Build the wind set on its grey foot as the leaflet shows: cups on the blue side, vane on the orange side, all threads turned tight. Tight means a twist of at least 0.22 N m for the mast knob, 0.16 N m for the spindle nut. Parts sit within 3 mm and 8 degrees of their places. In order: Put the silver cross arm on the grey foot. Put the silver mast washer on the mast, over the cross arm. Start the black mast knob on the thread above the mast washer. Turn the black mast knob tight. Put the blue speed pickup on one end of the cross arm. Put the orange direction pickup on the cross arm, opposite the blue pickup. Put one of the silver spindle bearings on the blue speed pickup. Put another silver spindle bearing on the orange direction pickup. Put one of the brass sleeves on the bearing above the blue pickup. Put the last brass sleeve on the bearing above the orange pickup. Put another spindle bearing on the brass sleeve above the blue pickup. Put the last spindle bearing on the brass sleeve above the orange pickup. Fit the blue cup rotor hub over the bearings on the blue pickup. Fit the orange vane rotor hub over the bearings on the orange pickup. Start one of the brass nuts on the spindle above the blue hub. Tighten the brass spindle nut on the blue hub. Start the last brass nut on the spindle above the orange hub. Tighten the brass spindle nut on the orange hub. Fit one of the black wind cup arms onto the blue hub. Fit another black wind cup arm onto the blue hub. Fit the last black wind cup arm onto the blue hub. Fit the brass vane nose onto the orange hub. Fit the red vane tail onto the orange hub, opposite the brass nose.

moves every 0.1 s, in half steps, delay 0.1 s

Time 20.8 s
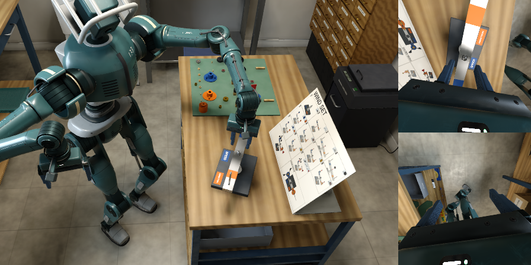C548 R405733409500600500404500473110e337707412 L545751464500600500405500531047e525683536

R500458500e498454502 L500456500e500454500
R500466500e496458504 L500466500e500458498
R500482500e496474504 L500482500
hold
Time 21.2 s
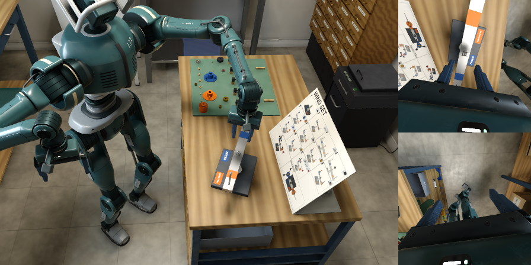C548 R405725410500600500404500473110e336699413 L545743464500600500405500530047e525674536

hold
hold
hold
L500498502
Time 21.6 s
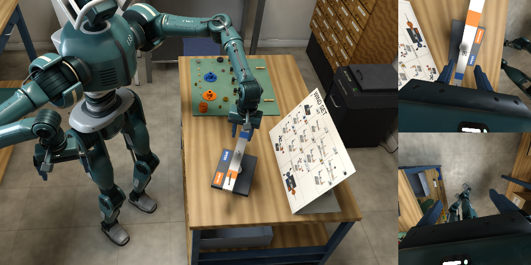C548 R405725410500600500404500473110e336699413 L545743464500600500405500531047e525674536

L496504520
L492510541
L487516573500498500500
L482522597500496498494
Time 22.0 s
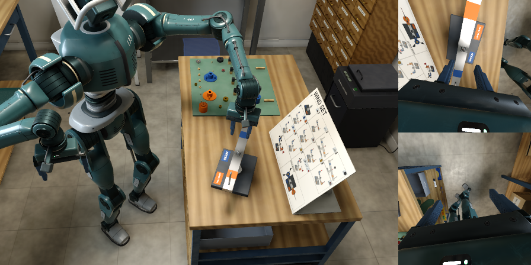C548 R405725409500600500404500473110e336699413 L544745473500600500405500530047e528673545

L477526608500496500500
L477526608e507496607
L477526608500498500500e500496604
L479526610500496500500
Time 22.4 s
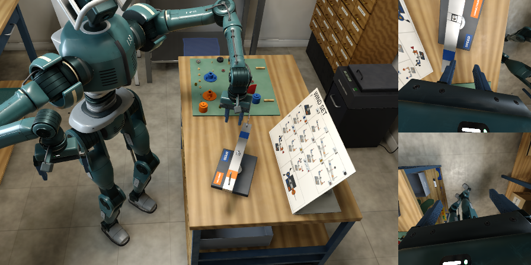C548 R405725409500600500404500473110e336699413 L539750495501600499404501528041e530673567

L477526610
L479526610502496502500
L477526610
L479526610502496500500e465542607
